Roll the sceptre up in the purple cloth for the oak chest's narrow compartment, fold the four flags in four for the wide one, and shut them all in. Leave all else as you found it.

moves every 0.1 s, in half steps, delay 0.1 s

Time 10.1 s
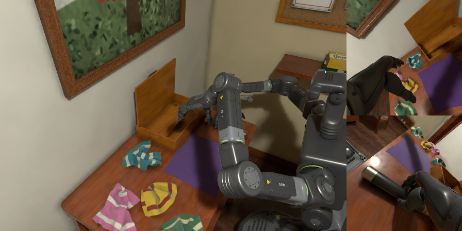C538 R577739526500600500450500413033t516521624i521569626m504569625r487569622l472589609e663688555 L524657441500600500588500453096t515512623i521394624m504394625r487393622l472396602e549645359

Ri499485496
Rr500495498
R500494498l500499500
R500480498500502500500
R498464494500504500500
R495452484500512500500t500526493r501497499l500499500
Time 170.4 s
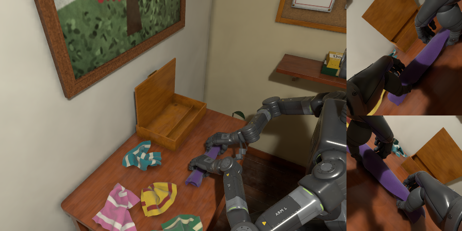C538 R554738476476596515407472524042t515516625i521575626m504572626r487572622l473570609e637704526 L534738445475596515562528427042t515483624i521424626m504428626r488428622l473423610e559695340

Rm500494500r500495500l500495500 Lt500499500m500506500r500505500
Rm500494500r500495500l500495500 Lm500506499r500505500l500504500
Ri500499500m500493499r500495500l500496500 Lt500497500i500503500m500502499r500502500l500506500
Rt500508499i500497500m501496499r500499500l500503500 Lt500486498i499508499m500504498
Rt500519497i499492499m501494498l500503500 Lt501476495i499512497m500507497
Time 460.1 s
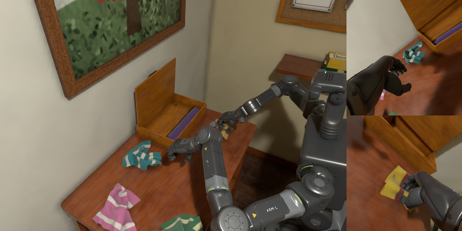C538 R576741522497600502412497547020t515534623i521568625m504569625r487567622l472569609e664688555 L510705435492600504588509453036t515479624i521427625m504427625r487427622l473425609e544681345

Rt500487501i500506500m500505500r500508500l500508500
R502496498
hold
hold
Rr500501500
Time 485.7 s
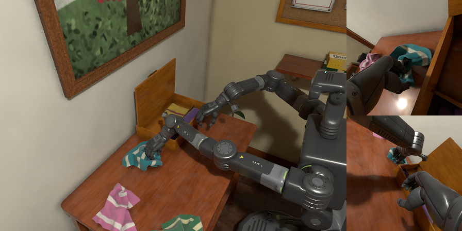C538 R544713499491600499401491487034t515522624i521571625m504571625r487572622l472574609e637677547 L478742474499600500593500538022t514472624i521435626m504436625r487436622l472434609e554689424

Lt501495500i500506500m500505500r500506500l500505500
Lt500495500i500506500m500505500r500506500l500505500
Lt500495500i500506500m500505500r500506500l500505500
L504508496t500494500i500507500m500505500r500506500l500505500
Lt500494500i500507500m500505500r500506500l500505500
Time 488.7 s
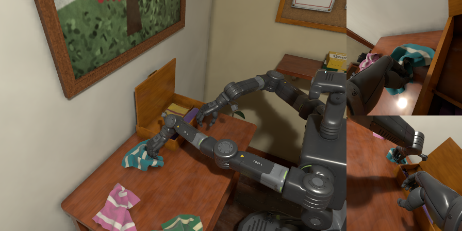C538 R544713499491600499401491487034t515522624i521571625m504571625r487572622l472574609e637677547 L477742474500600500593500538000t516461625i523448626m504448626r487453621l472451609e555689425

L502462494
L504456494
L504458492
L504466494
L502476494
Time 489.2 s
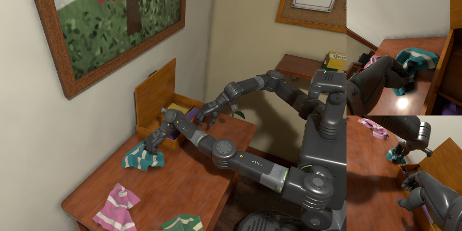C538 R544713499491600499401491487034t515522624i521571625m504571625r487572622l472574609e637676548 L477733473500600500593500538000t515461625i522448626m504448626r487453621l472451609e553686422

L502486496
hold
hold
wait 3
L504500492
hold
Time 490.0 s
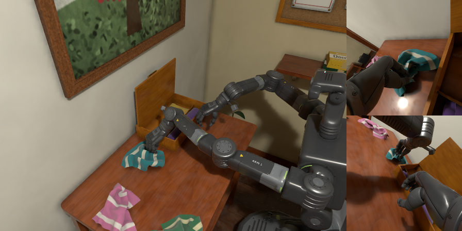C538 R544713499491600499401491487034t515522624i521571625m504571625r487572622l472574609e637676547 L477730473500600500593500538000t515461625i522448626m504448626r487453621l472451609e552684422

hold
hold
L504496498
hold
L502494496
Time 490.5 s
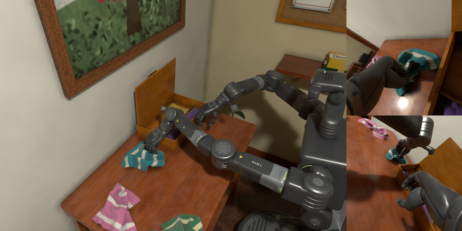C538 R544713499491600499401491487034t515522624i521571625m504571625r487572622l472574609e637676547 L478731473500600500593500538000t515461625i522448626m504448626r487453621l472451609e552685420

L503482488500502500500
L505466482500506502500e476486462
L506448474500508504500
L506438470500510504500
L506432468500510504500
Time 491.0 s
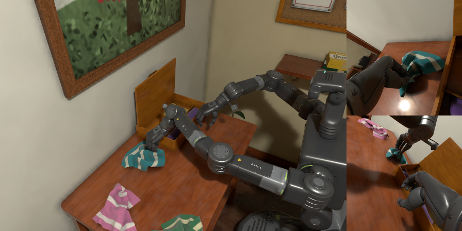C538 R544713499491600499401491487034t515522624i521571625m504571625r487572622l472574609e637676548 L478723470498600500594502534000t515461625i522448626m504448626r487453621l472451609e547682413

L506434468498512502500
L506434468498512502500
L508432470500512504500
L512432471500512504500
L516432473498512504500e494468462
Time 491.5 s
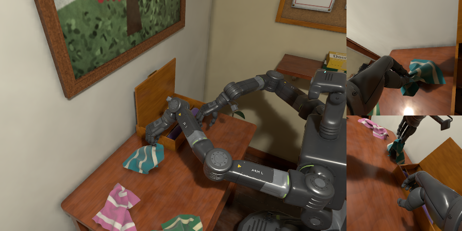C538 R544713499491600499401491487034t515522624i521571625m504571625r487572622l472574609e637676547 L479705462494600499597506524000t515461625i522448626m504448626r487453621l472451609e542676400

L522434475498514504500
L527436480500516504500
L533438482500518502500
L535438482500518504500
L537436482500518504500
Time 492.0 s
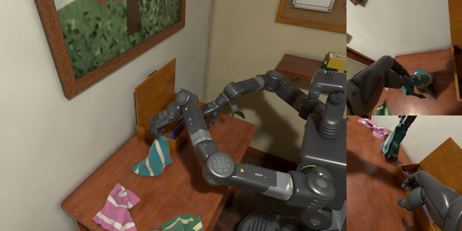C538 R544713499491600499401491487034t515522624i521571625m504571625r487572622l472574609e637676547 L486689457491600499599509509000t515461625i522448626m504448626r487453621l472451609e540669389

L537438482500518504500
L537438484500518504500e504470468
L539442484500518502500e504474474
L545442485500520502500e504480474
L549446485500522502500e504482474
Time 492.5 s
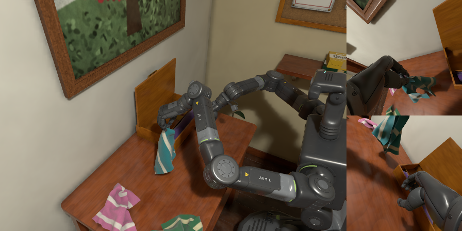C538 R544713499491600499401491487034t515522624i521571625m504571625r487572622l472574609e637677548 L495673453487599501599513493000t515461625i522448626m504448626r487453621l472451609e541662380

L553450487500522504500
L557454487502522502500
L559458490502522502500
L555460489500520502500
L547468493500516502500
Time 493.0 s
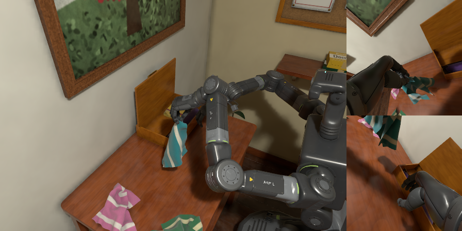C538 R544713499491600499401491487034t515522624i521571625m504571625r487572622l472574609e637676547 L509661450484599505595516473000t515461625i522448626m504448626r487453621l472451609e542659373

L532478494500512500500
L516488497
L506496498500502500500
L502498500
hold
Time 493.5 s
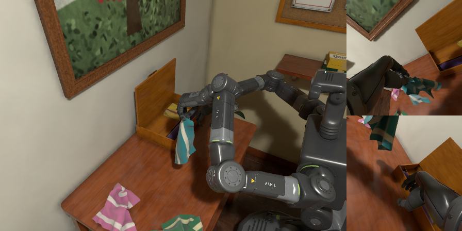C538 R544713499491600499401491487034t515522624i521571625m504571625r487572622l472574609e637676547 L515658449484599506593517466000t515461625i522448626m504448626r487453621l472451609e542657371

hold
hold
L502496500
L502496502
hold
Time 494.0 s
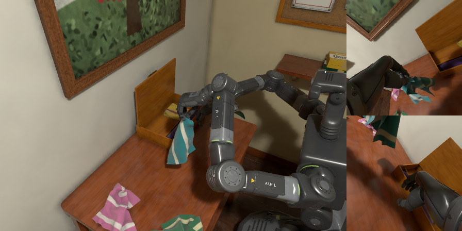C538 R544713499491600499401491487034t515522624i521571625m504571625r487572622l472574609e637676547 L515658449484599506593517467000t515461625i522448626m504448626r487453621l472451609e542657372

hold
hold
hold
hold
hold
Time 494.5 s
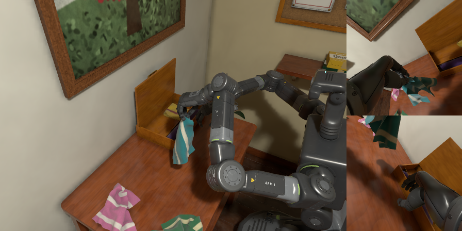C538 R544713499491600499401491487034t515522624i521571625m504571625r487572622l472574609e637676547 L515657449484599506593517467000t515461625i522448626m504448626r487453621l472451609e542657372

hold
hold
hold
hold
hold
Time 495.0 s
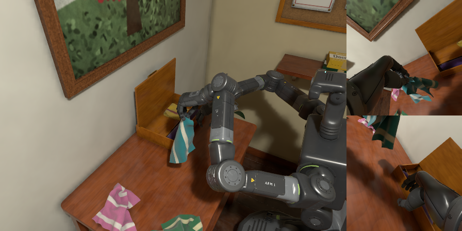C538 R544713499491600499401491487034t515522624i521571625m504571625r487572622l472574609e637676547 L515657449484599506593517467000t515461625i522448626m504448626r487453621l472451609e542657372

hold
hold
hold
hold
hold
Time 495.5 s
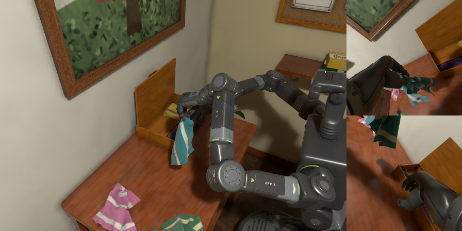C538 R544713499491600499401491487034t515522624i521571625m504571625r487572622l472574609e637676547 L515658449484599506593517467000t515461625i522448626m504448626r487453621l472451609e542657372

hold
hold
hold
hold
hold
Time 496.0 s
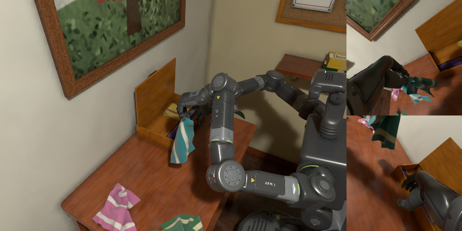C538 R544713499491600499401491487034t515522624i521571625m504571625r487572622l472574609e637676547 L515658449484599506593517467000t515461625i522448626m504448626r487453621l472451609e542657372

hold
hold
hold
hold
hold
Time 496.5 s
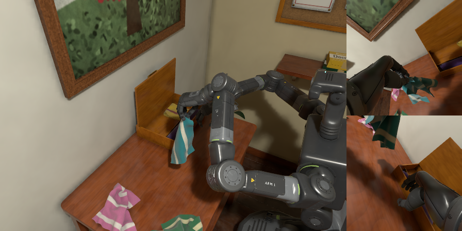C538 R544713499491600499401491487034t515522624i521571625m504571625r487572622l472574609e637676547 L515658449484599506593517467000t515461625i522448626m504448626r487453621l472451609e542657372

hold
hold
hold
hold
hold
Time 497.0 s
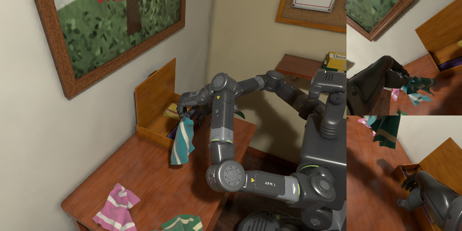C538 R544713499491600499401491487034t515522624i521571625m504571625r487572622l472574609e637676547 L515658449484599506593517467000t515461625i522448626m504448626r487453621l472451609e542657372

hold
hold
hold
hold
hold
